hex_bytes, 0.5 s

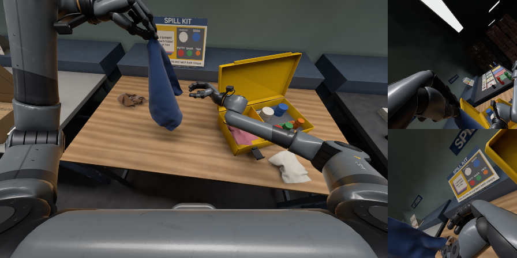R -9 407 505, -99 11 -5, -5 1 100, 31, tips 17 23 123, 26 71 124, 6 71 125, -13 40 67. L -122 152 439, 65 75 12, -74 66 -12, 0, tips 16 -41 125, 24 -53 125, 6 -47 125, -14 -43 56. Base. Head 0 55. Camera 661, 0 82 57, 100 0 0

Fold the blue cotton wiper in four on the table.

8158C59C39958597B8AB8800800800800800800800800800800800800800800800800800800FFF800800800800800800800800800800800800800800800800800
